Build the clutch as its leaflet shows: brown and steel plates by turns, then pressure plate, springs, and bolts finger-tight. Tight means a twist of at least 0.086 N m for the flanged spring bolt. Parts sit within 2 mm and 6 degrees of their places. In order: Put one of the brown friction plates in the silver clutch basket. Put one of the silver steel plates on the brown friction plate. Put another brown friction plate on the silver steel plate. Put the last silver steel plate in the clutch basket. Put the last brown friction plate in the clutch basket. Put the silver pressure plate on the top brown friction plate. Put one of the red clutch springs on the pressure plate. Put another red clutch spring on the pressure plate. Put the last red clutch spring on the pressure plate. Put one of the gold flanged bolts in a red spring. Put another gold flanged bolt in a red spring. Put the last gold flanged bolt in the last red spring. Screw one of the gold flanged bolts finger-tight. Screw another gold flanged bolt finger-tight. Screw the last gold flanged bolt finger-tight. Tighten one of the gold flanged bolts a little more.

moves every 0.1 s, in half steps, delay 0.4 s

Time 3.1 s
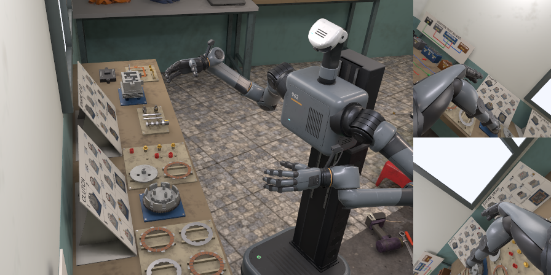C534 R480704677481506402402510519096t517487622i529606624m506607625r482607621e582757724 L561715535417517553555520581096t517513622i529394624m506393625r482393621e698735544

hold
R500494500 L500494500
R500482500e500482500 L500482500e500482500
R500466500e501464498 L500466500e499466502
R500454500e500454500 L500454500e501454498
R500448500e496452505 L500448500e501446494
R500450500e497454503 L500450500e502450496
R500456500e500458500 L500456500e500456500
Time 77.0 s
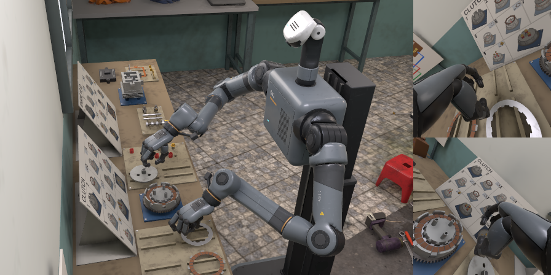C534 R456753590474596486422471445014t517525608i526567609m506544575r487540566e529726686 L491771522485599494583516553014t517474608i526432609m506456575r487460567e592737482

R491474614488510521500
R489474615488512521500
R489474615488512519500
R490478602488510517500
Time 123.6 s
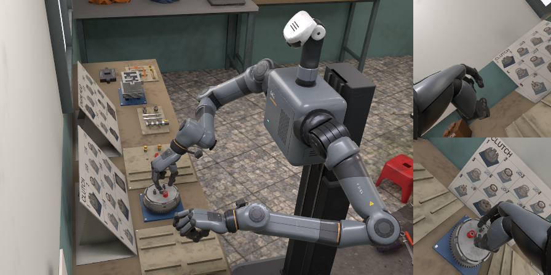C534 R470759569500600500407500462014t517525624i525567625m506544575r487540566e512727666 L490737485435576496576565504013t517474608i526433610m506456575r487460567e628723480

R479516615500496500500
R479522617502496500500
R479524619502496500500
R479524619500496500500
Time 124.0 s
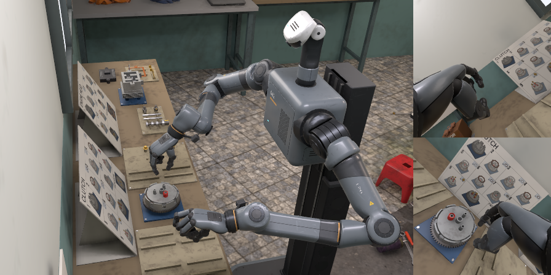C534 R466757589500600500408500460018t517523624i526570625m506544575r487540566e518720682 L490736485435576496575565504013t517474608i526433610m506456575r487460567e628723480

R479524617e548418547
R480526607500498500500
R481526595500496500500
R485526573
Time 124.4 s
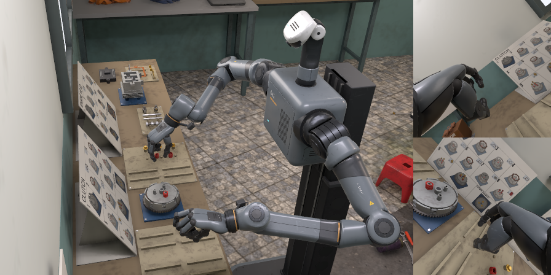C534 R461761615500600500410500457018t517523624i526570625m506544575r487540566e532708700 L490737485435576496575565504013t517474608i526433610m506456575r487460567e628723480

R489524551
R493518529
R498512516
R499506506
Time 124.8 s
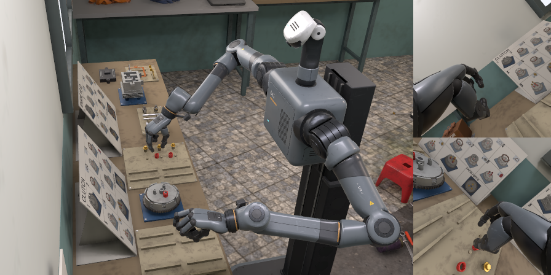C534 R457767638499600500411500454018t517523624i526570625m506544575r487540566e541692708 L490736485435576496575565504013t517474608i526433610m506456575r487460567e628723480

R500502500
hold
hold
R500506500
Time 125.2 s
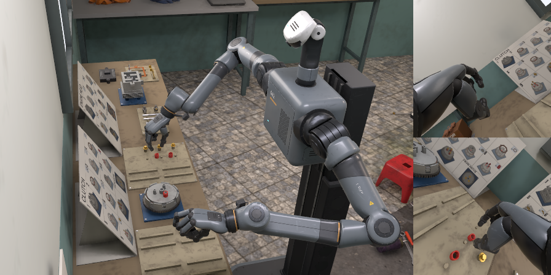C534 R456771644500600500411500454018t517523624i526570625m506544575r487540566e542690709 L490736485435576496576565504013t517474608i526433610m506456575r487460567e628723480

R500516500
R498528500
R498536500
R498534500
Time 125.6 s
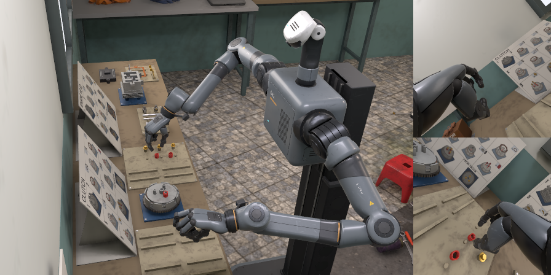C534 R456771644499600500411500454018t517523624i526570625m506544575r487540566e542690709 L490736485435576496576565504013t517474608i526433610m506456575r487460567e628723480

R500526502
R502516500
R500510500
hold
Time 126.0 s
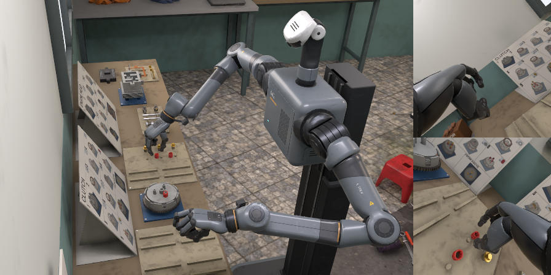C534 R456776644500600500411500454018t517523624i526570625m506544575r487540566e542695708 L490736485435576496576565504013t517474608i526433610m506456575r487460567e628723480

hold
Rt500505500i499495500
Rt500507500i499493500
Ri499493500
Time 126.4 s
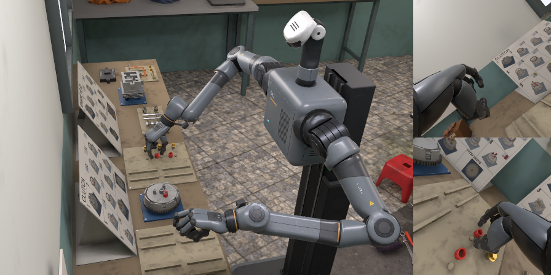C534 R456781644500600500411500454018t517523624i526570625m506544575r487540566e543699708 L490736485435576496576565504013t517474608i526433610m506456575r487460567e628723480

Rt500505500i499493500
Rt500504500i499493500
Rt500505500i499492499
Rt501503499i500495498
Rt501508498i499492497m500500497r500500498
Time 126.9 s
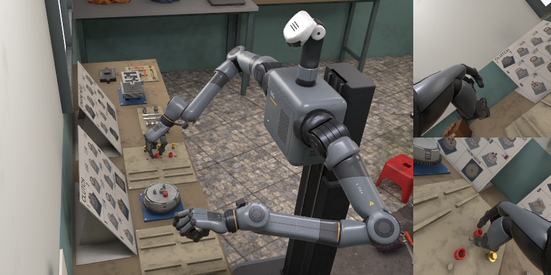C534 R456781644500600500411500454009t517529624i525564626m506544575r487540566e543699708 L490736485435576496576565504013t517474608i526433610m506456575r487460567e628723480

Rt502509497r500500497
Rt501511497i499491497m500500497
Ri499490497m500500497r500500497
Rt502509498m500500497r500500497
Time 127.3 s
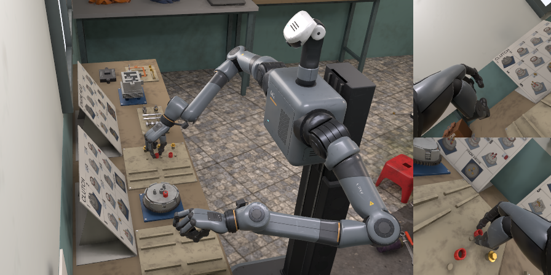C534 R456781644500600500411500454005t516530624i525559626m506544575r487540566e543699708 L490736485435576496575565504013t517474608i526433610m506456575r487460567e628723480

hold
R500498500m500500497r500500497
R500494500
R500488500t503509498m500500497r500501497
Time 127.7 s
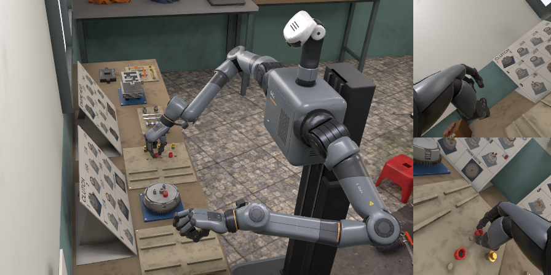C534 R456781644500600500411500454004t515532623i525559625m506544571r487540563e543699708 L490737485435576496576565504013t517474608i526433610m506456575r487460567e628723480

R501478494500498500500
R501468486500496498500m500500497r500501498
R503462470500490498500
R505460452500484500500
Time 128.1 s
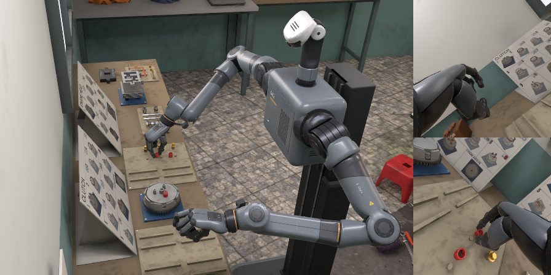C534 R456781644500600500411500454004t515531624i525559626m506544568r487541560e543699708 L490737485435576496576565504013t517474608i526433610m506456575r487460567e628723480

R505460430500478500500
R506462414500472500500
R507464406500470500500
R505464404500470500500
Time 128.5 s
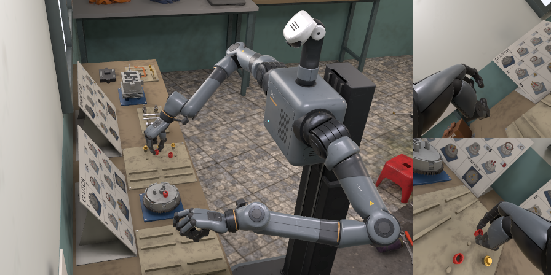C534 R456775642500600500412500452004t516531624i525559626m506544565r487542557e541694708 L490736485435576496575565504013t517474608i526433610m506456575r487460567e628723480

R505468402500470500500
R505472400500470500500
R506476396498470500500
R506482394498472500500
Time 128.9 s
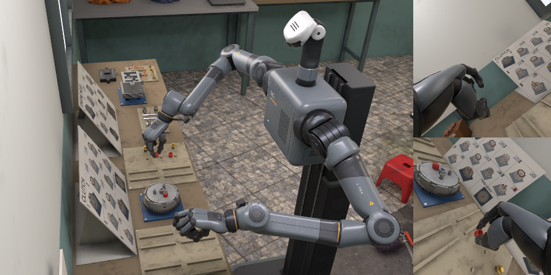C534 R457765623500600500424500435004t516531624i525559626m506544564r487542557e534697704 L490736485435576496576565504013t517474608i526433610m506456575r487460567e628723480

R506488394500474500500
R508490398500474500500
R506496410498480500500
R505502424498486502500
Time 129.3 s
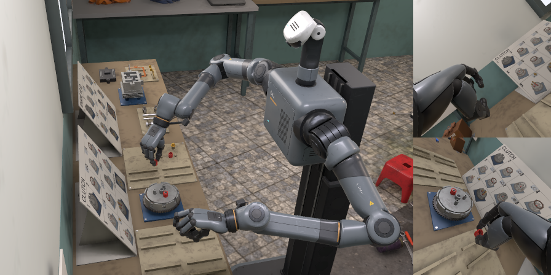C534 R458759600500600500441500419004t516531624i525559626m506544564r487542557e522704695 L490736485435576496576565504013t517474608i526433610m506456575r487460567e628723480

R503508446500492502500
R503510464500496500500
R502510480
R501506488
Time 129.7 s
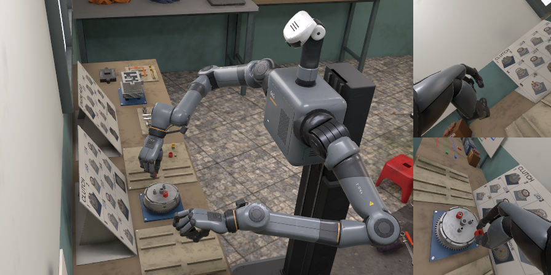C534 R459758578501600500457501410004t516531624i525559626m506544564r487542557e510711680 L490737485435576496576565504013t517474608i526433610m506456575r487460567e628723480

hold
hold
hold
R500502500
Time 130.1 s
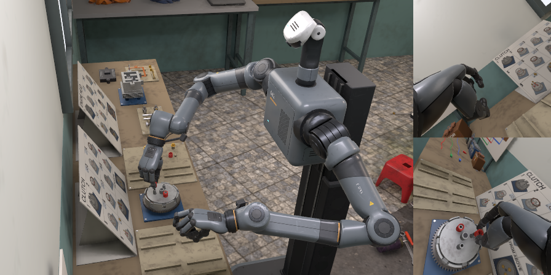C534 R460759569500600501462501408004t516531624i525559626m506544564r487542557e507714672 L490737485435576496576565504013t517474608i526433610m506456575r487460567e628723480

R502506500e500496502
R502508498
R500506498
R500506500
R500506500
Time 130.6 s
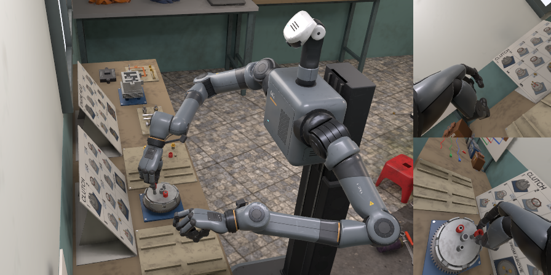C534 R460760568500600501461501408004t516531624i525559626m506544564r487542557e507714672 L490737485435576496576565504013t517474608i526433610m506456575r487460567e628723480

R500504500
R500504500
R500504500
R500506500
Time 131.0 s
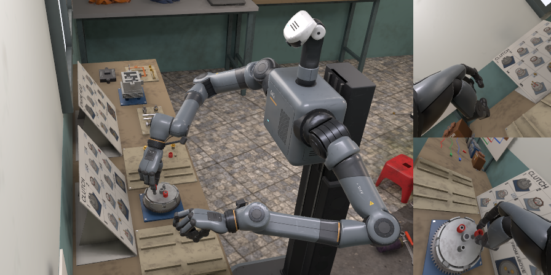C534 R460762568500600501461501408004t516531624i525559626m506544564r487542557e507714672 L490737485435576496576565504013t517474608i526433610m506456575r487460567e628723480

R500508500
R500510500
R500510500
R500510500t504509498m500501499r500501499
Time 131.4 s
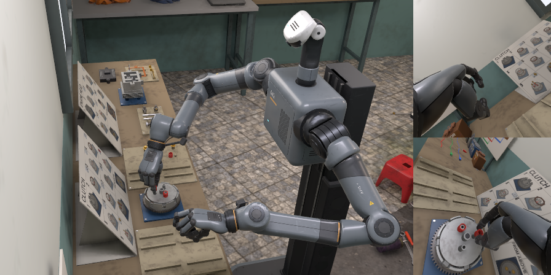C534 R460763568500600501461501408004t516531624i525559626m506544564r487542557e507714672 L490737485435576496576565504013t517474608i526433610m506456575r487460567e628723480

R500512500
R500512500
R500508500
R500500500
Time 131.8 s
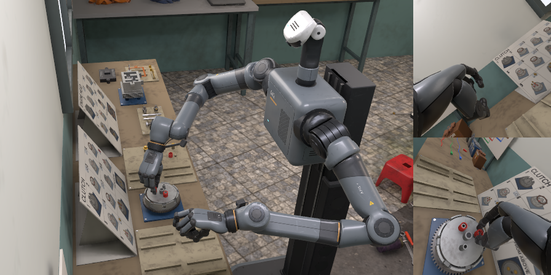C534 R460765568500600501461501408004t516531624i525559626m506544564r487542557e507715671 L490736485435576496576565504013t517474608i526433610m506456575r487460567e628723480

hold
hold
hold
hold
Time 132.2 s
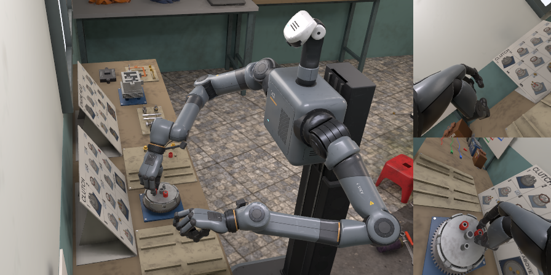C534 R460767568500600500461500408005t517530624i525559625m506545563r486543556e508716671 L490736485435576496575565504013t517474608i526433610m506456575r487460567e628723480

hold
Rt501508498i499492497
Rt501504499i500497499
Rt500499500i500501500
Ri500501500
Rt500498500i500502500
Rt500498500i500502500
Rt500496500i500505500m500500501r500500501
Rt500496500i500506500m500499505r500499505
